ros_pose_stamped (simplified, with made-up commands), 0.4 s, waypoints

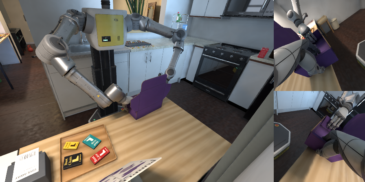R 537 -85 825, -2 1 -100, -13 99 1, 3, tips 19 53 132, 25 73 135, 6 72 135, -12 71 131. L 518 144 837, 2 -15 -99, -7 99 -15, 43, tips 14 -21 134, 25 -80 136, 7 -80 136, -12 -81 131. Base. Camera 1098 -416 1397, -69 49 -53, 55 83 5
right_pose: {position: {x: 0.5373, y: -0.0849, z: 0.8255}, orientation: {x: 0.063, y: -0.998, z: -0.004, w: 0.008}}
right_gripper: {position: 0.0034}
right_thumb: {thumb_x: 0.0191, thumb_y: 0.0527, thumb_z: 0.1319}
right_index: {index_x: 0.0251, index_y: 0.0726, index_z: 0.1345}
right_middle: {middle_x: 0.0063, middle_y: 0.0719, middle_z: 0.1346}
right_ring: {ring_x: -0.0118, ring_y: 0.0709, ring_z: 0.1311}
left_pose: {position: {x: 0.5182, y: 0.1441, z: 0.8367}, orientation: {x: -0.035, y: 0.996, z: -0.077, w: 0.006}}
left_gripper: {position: 0.0428}
left_thumb: {thumb_x: 0.0138, thumb_y: -0.0215, thumb_z: 0.1337}
left_index: {index_x: 0.0254, index_y: -0.0804, index_z: 0.1356}
left_middle: {middle_x: 0.0071, middle_y: -0.0805, middle_z: 0.1357}
left_ring: {ring_x: -0.0117, ring_y: -0.0805, ring_z: 0.1312}
base: {forward: 0.0000, left: 0.0000, turn_left: 0.000}

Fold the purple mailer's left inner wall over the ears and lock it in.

right_pose: {position: {x: 0.5365, y: -0.0864, z: 0.8167}, orientation: {x: 0.061, y: -0.998, z: 0.000, w: 0.008}}
right_gripper: {position: 0.0000}
right_thumb: {thumb_x: 0.0211, thumb_y: 0.0756, thumb_z: 0.1199}
right_index: {index_x: 0.0238, index_y: 0.0597, index_z: 0.1313}
right_middle: {middle_x: 0.0059, middle_y: 0.0640, middle_z: 0.1320}
right_ring: {ring_x: -0.0117, ring_y: 0.0675, ring_z: 0.1305}
left_pose: {position: {x: 0.5188, y: 0.1497, z: 0.8339}, orientation: {x: -0.035, y: 0.996, z: -0.077, w: 0.006}}
left_gripper: {position: 0.0361}
left_thumb: {thumb_x: 0.0152, thumb_y: -0.0292, thumb_z: 0.1344}
left_index: {index_x: 0.0257, index_y: -0.0792, index_z: 0.1355}
left_middle: {middle_x: 0.0065, middle_y: -0.0800, middle_z: 0.1355}
left_ring: {ring_x: -0.0117, ring_y: -0.0791, ring_z: 0.1314}
base: {forward: 0.0000, left: -0.0001, turn_left: 0.000}
